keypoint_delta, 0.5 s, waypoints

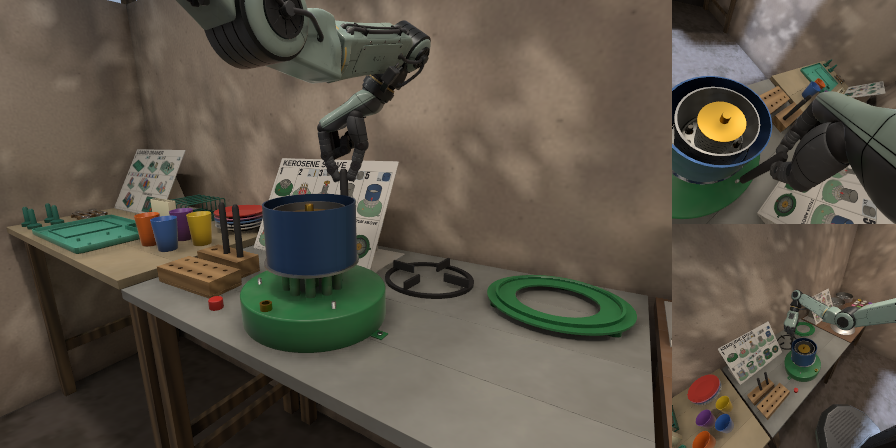R 10 92 775, 0 100 1, -95 -1 31, 4, tips 19 38 148, 22 68 151, 8 54 76, -14 52 67. Base. Camera 357, -1 25 97, 100 3 0

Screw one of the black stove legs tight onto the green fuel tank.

R502518498496501498504501495t503515495i502485495m500500501r500500500 B500500500
